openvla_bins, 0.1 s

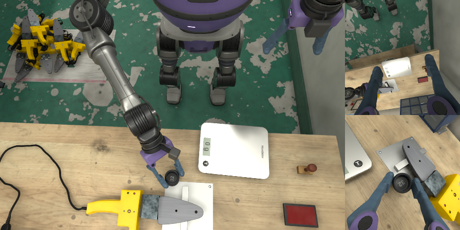R -2 184 691, 39 82 42, -81 52 -27, 42. L 281 -159 544, 6 37 93, 100 3 -8, 100. Camera 761, -6 -37 -93

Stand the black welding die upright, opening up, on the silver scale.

139 119 121 131 129 128 95 128 128 128 128 128 128 255
